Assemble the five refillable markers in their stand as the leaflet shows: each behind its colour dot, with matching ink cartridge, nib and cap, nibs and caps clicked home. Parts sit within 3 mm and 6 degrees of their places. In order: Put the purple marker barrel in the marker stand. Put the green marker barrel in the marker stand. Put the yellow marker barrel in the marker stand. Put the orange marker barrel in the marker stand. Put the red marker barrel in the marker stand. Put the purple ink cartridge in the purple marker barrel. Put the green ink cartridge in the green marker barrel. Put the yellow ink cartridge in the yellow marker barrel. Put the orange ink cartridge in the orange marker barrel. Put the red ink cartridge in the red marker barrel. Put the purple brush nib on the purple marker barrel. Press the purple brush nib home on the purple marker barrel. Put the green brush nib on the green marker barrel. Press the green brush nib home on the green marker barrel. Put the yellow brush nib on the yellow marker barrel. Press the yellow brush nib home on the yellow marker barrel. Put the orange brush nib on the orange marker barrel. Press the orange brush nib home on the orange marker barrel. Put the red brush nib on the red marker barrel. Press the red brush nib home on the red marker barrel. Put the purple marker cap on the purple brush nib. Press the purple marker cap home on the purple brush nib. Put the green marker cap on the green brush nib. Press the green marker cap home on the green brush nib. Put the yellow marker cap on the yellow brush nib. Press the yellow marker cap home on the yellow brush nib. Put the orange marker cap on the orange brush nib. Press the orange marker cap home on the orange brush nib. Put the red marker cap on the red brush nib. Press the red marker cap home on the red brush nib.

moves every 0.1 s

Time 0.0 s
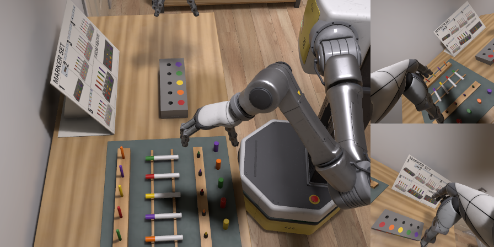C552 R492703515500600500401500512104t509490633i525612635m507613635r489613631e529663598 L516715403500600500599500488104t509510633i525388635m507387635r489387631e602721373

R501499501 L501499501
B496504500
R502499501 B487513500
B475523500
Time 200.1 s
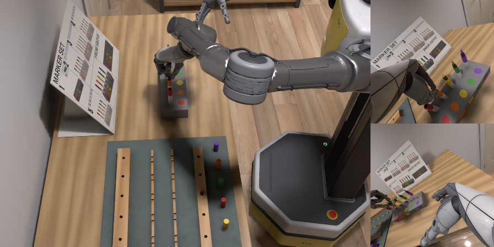C552 R524754568491542410411538527104t509490633i525612635m506613635r489613631e618717661 L485754498498600500595501469000t517461633i518441634m507452569r489455561e535671413

L501503498t501486496r499499499
L501499498t501486495
L501495498t501486495
L502494498t501486495
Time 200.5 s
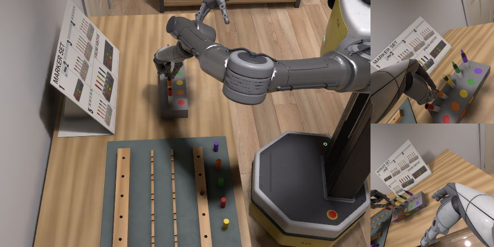C552 R523754568491543410412538527104t509490633i525612635m506613635r489613631e618717661 L485753498499600500595501469000t517460633i518441635m507452568r488454560e536671413

Lt501486496
Lt501487496
Lt501486495
Lt501486495i502514495
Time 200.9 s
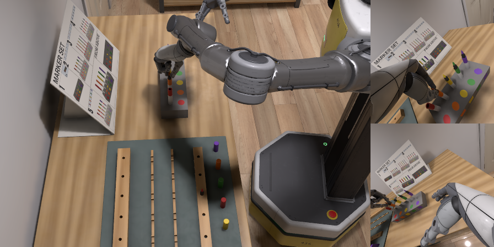C552 R524754568491543410411538527104t509490633i525612635m506613635r489613631e618717661 L485752498499600500595501469000t517460634i518441635m507452568r488454560e536670412

L500500499t501486495
L501501499t501486495
L501502499t501486495
L501502499t501486495
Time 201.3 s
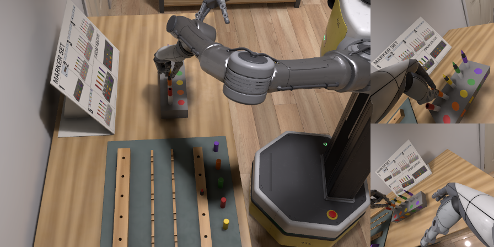C552 R524754568491543410411538527104t509490633i525612635m506613635r489613631e618717661 L485753498499600500595501469000t517460634i518441635m507452568r488454560e536671412

L501502499t500493498i501507498
Lt500501500i500501500
Li500499500
hold
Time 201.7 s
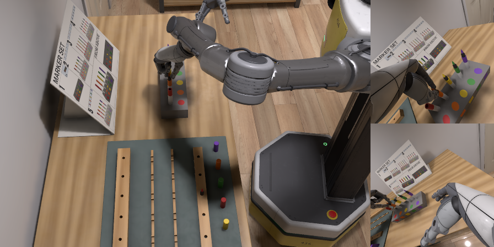C552 R524754568491543410411538527104t509490633i525612635m506613635r489613631e618717661 L485753498499600500595501469000t517462634i517440635m507452568r488454560e536671412

Lt500500499i500499500
Lt500501500i500499500
Lt499505500i499495500m500500501r500500501
Lt499507500i499491499m500502504r500502505
Lt499505500i499492500m500501508r501501506
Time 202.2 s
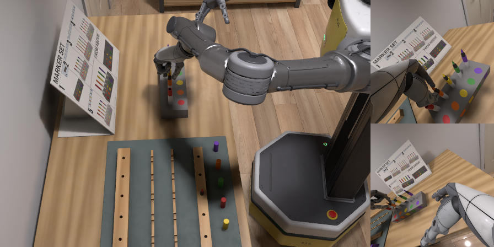C552 R523754568491543410411538527104t509490633i525612635m506613635r489613631e618717661 L485754498499600500595501469008t516468634i517433635m507453571r489455563e536671412

Lt500501500i500496500m500499505r501501506
L501494499i500500501m500500503r500501506
L501487499m500500502
L501478496r500501503
